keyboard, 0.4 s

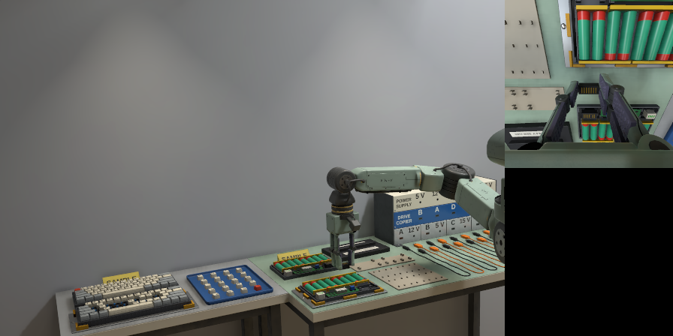R 238 599 1686, 0 100 0, -94 0 -35, 35. Camera 1453, -1 18 98, 100 6 0

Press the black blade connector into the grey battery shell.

> d31 r16 s87 x9
